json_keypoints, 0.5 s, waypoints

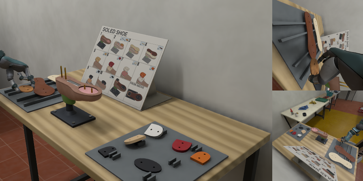R 356 384 852, 58 2 -81, -3 100 0, 29, tips 15 17 124, 16 78 125, 7 44 63. Base. Camera 1505 -85 1306, -68 63 -37, 68 73 0
{"arm": {"points": [286.6, 381.4, 949.4, 356.9, 359.0, 851.6, 355.4, 408.1, 851.6], "thumb": [15.2, 16.7, 124.5], "index": [15.5, 77.9, 125.1], "middle": [6.7, 44.0, 63.0]}, "base": [0.0, 0.0, 0.000]}

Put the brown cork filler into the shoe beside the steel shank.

{"arm": {"points": [298.5, 433.3, 1065.7, 369.3, 421.3, 968.0, 366.7, 455.8, 968.0], "thumb": [15.5, 24.9, 123.6], "index": [16.1, 70.2, 124.3], "middle": [6.7, 44.0, 62.9]}}
